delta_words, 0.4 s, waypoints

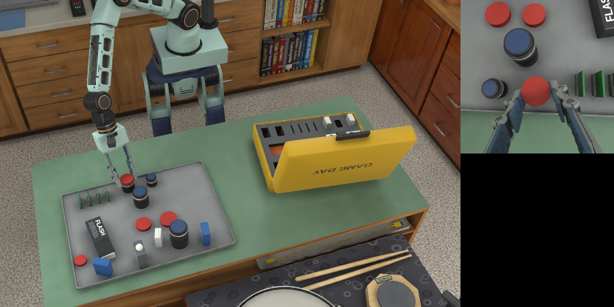R -326 1357 1118, 25 90 -35, -82 0 -57, 43. Base. Camera 2294, 2 74 67, 100 -2 0

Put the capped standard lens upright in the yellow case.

R right 6 up 62 away 1 tipaway 0 close 9
